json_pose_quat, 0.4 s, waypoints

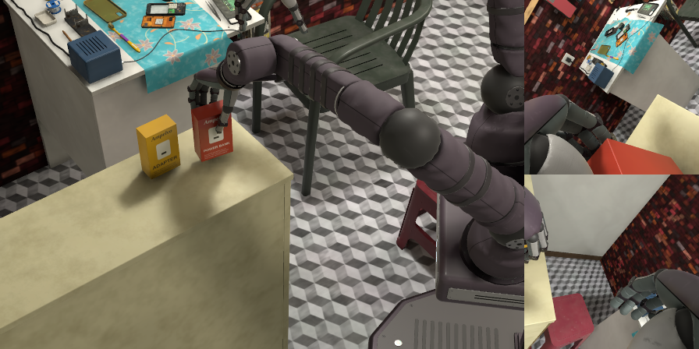R 583 -193 215, 0 0 -100, 100 0 0, 114, tips 15 -24 137, 21 109 141, 4 109 141, -13 110 136, -28 111 118. L 679 11 110, 22 14 -97, -52 85 1, 35, tips 16 -14 140, 21 -64 141, 4 -64 141, -13 -64 135, -28 -62 121. Camera 350 1376 1319, 12 -70 -70, -99 -15 -1
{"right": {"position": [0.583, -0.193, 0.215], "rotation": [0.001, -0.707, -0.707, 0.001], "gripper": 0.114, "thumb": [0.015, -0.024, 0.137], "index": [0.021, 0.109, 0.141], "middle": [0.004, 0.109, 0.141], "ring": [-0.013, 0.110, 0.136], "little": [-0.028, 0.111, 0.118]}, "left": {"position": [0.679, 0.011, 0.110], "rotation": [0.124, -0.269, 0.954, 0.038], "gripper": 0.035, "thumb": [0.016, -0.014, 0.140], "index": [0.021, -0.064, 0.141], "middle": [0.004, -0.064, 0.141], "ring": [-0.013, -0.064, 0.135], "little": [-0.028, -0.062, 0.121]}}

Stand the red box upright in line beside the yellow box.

{"right": {"position": [0.583, -0.192, 0.215]}, "left": {"position": [0.705, -0.033, 0.103], "rotation": [0.122, -0.378, 0.916, 0.049], "gripper": 0.020, "thumb": [0.015, -0.030, 0.137], "index": [0.021, -0.055, 0.138], "middle": [0.004, -0.059, 0.139], "little": [-0.027, -0.062, 0.121]}}
